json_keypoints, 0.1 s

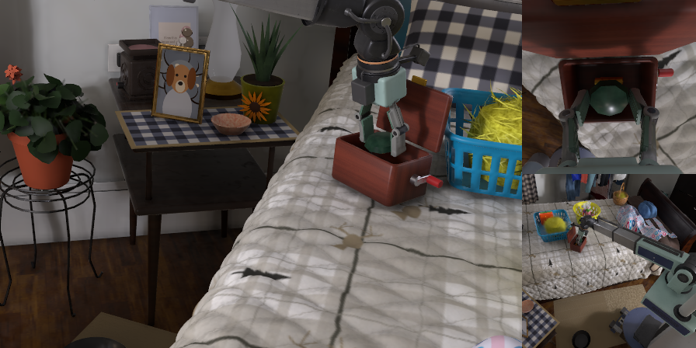R 869 11 772, 25 11 -96, 39 -92 0, 58. Base. Camera 337 -1024 1208, 27 87 -41, 96 -27 8
{"arm": {"points": [838.9, -1.7, 887.5, 853.3, 46.9, 772.0, 884.1, -24.7, 771.9]}, "base": [0.0, 0.0, 0.000]}

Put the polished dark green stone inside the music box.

{"arm": {"points": [839.0, -1.7, 866.5, 855.3, 42.6, 751.0, 882.3, -20.3, 751.0]}, "base": [-0.1, 0.0, 0.000]}
